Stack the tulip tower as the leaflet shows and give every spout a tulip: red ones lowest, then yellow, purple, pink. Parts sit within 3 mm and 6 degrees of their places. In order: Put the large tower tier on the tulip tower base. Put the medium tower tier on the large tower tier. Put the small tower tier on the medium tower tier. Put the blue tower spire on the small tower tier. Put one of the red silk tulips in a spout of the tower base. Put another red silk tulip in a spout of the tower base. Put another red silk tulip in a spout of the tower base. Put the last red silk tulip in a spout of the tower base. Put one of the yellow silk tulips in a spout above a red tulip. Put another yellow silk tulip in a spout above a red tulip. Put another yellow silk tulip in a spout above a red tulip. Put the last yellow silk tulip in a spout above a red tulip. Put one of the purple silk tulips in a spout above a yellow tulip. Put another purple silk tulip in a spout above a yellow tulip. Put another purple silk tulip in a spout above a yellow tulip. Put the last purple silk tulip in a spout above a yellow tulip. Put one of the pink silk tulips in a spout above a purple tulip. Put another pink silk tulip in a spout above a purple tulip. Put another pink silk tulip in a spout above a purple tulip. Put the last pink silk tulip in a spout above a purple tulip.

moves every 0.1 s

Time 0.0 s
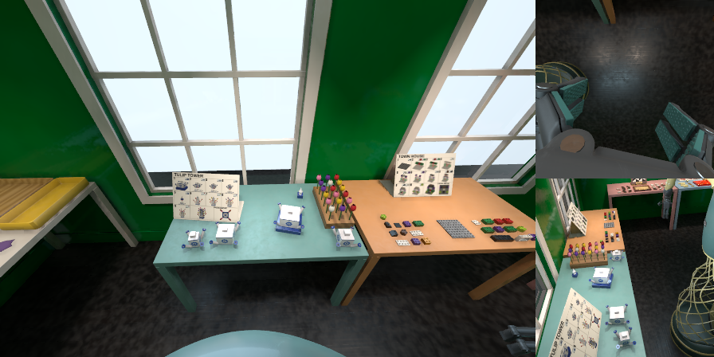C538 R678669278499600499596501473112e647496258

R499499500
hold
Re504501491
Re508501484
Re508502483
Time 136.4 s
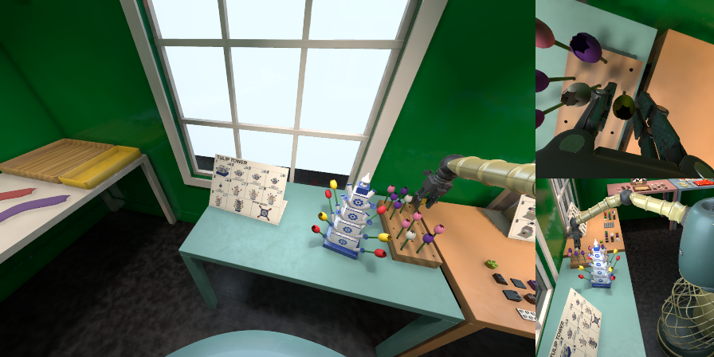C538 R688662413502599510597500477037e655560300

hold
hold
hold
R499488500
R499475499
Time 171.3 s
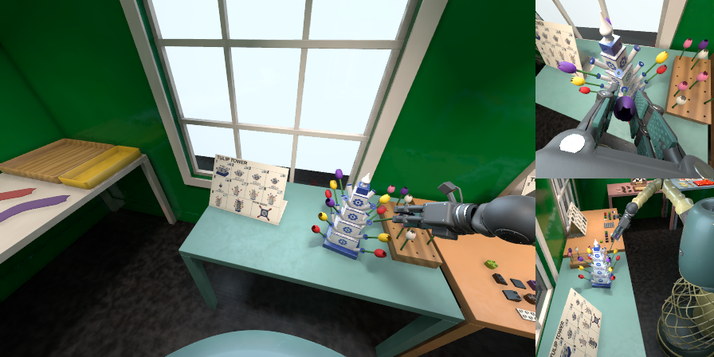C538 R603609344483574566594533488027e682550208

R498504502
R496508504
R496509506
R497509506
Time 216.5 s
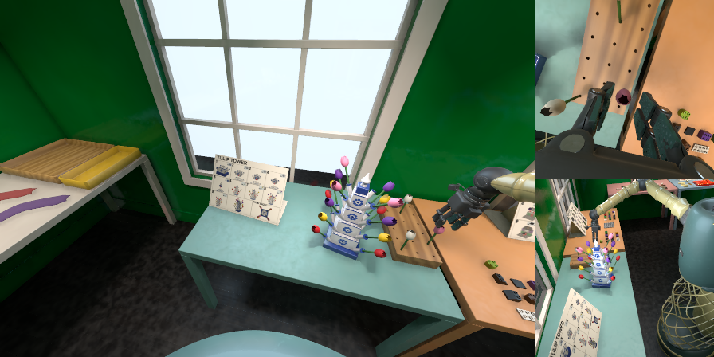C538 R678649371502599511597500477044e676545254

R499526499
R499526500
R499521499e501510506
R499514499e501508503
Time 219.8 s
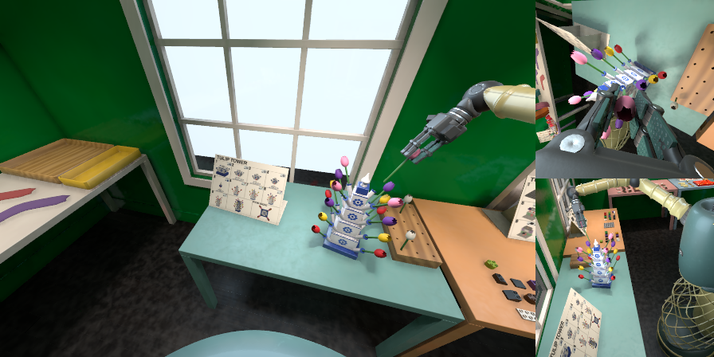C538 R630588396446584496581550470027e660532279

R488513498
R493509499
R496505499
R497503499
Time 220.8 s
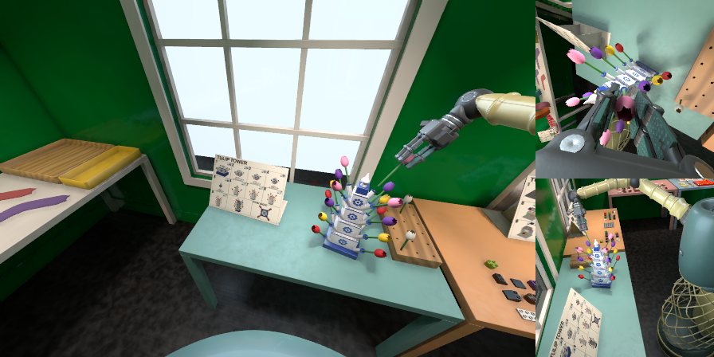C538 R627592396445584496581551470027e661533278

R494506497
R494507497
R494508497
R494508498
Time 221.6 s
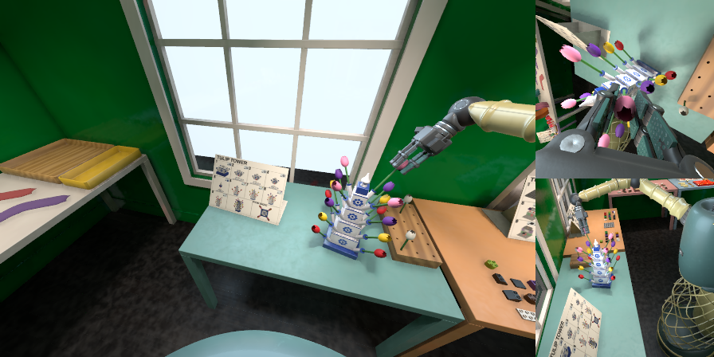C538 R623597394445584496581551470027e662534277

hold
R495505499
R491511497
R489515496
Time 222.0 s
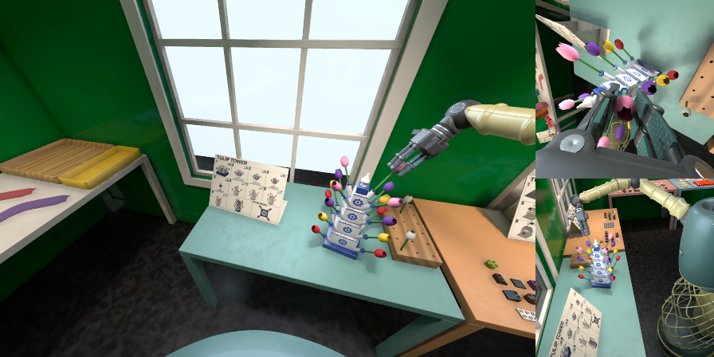C538 R621600393445584496581551470027e662534277

R490515496
R491513497e503506499
R493509498
R496505499
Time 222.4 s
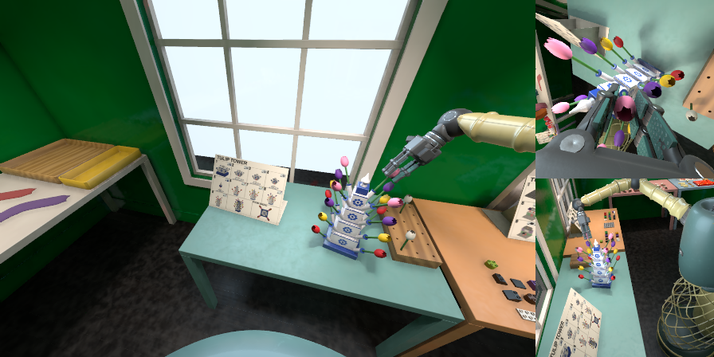C538 R618605392445584496581551470027e663536277

hold
hold
R499500500500500500516
hold
hold
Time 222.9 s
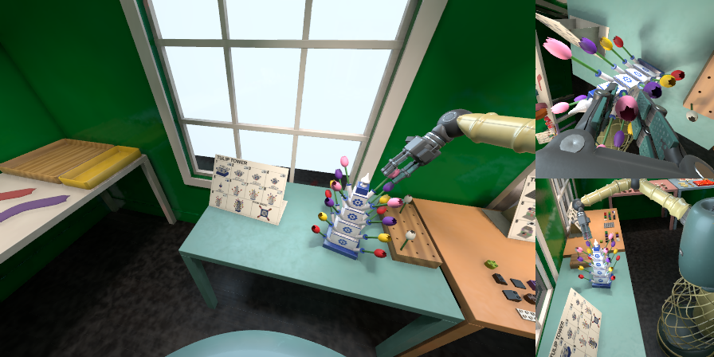C538 R618606392445583496580551470042e663536277

hold
R502495501
R507487502
R512478504500500499500
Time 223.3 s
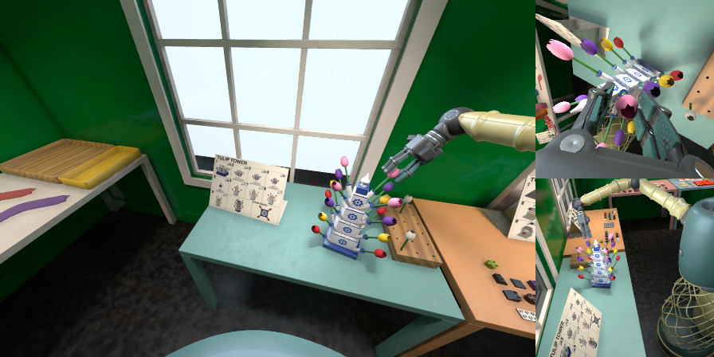C538 R619603393445583496580551470044e663536277

R516472505500500498500
R517465506500500495500e493486501
R516459506501500489500e489477501
R512457505501500486500e485471501
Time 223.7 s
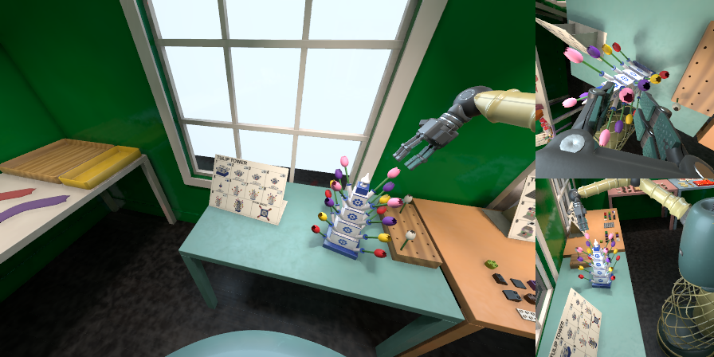C538 R626591395449586496583547470044e660529277

R508461503501500486500e485472500
R505471502500500490500
R504480502500500494500
R503489501
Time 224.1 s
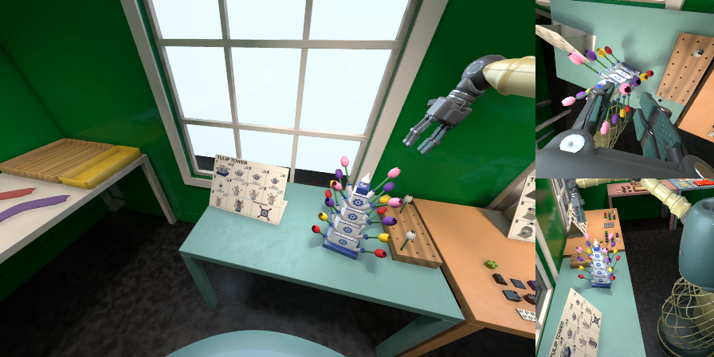C538 R630576396465593497590533471044e655520278

hold
R499498500
hold
hold
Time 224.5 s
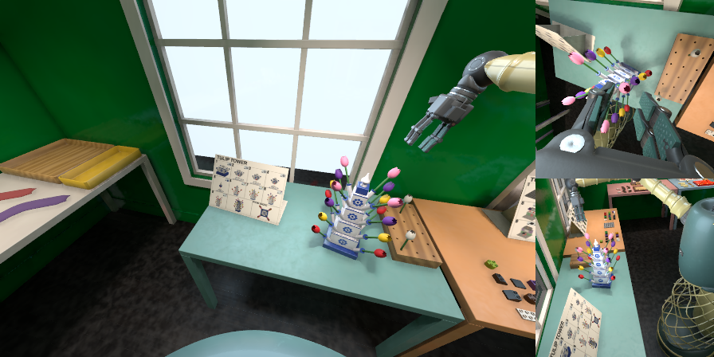C538 R630575396466594497590532471044e654519278

hold
hold
hold
hold
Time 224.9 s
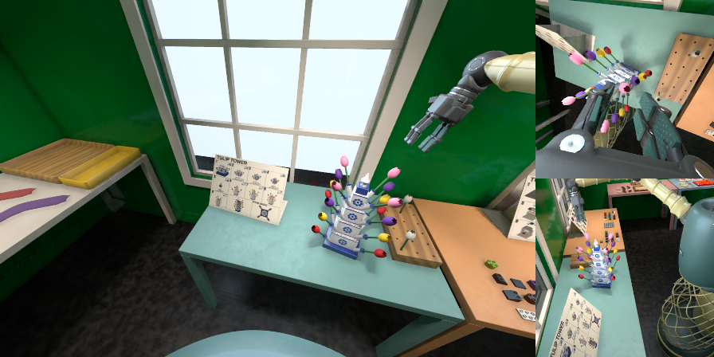C538 R630575396466594497590532471044e654519278

hold
hold
hold
hold
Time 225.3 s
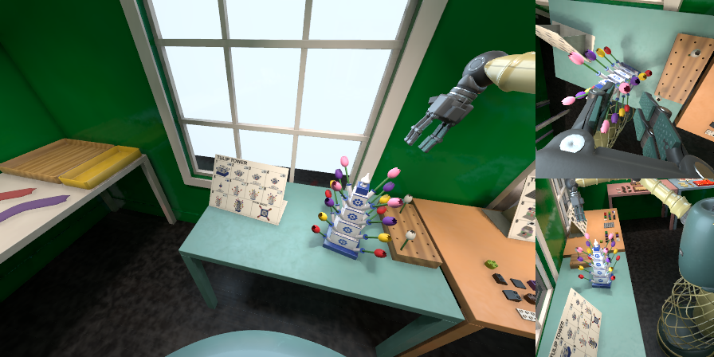C538 R630575396466594497590532471044e654519278

done
